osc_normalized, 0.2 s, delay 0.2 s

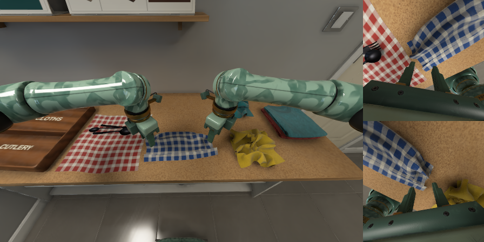R 477 -124 898, 0 2 -100, 73 -68 -1, 41. L 457 124 899, 1 1 -100, -70 -71 -1, 41. Base. Head 0 46. Camera 195 0 1265, 70 0 -72, 0 -100 0

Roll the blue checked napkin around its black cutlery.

[-0.030, 0.004, -0.007, -0.001, 0.003, -0.201, 0.25, -0.039, 0.000, -0.012, 0.000, 0.000, 0.217, 0.25, 0.000, 0.000, 0.000, 0.000, 0.000]
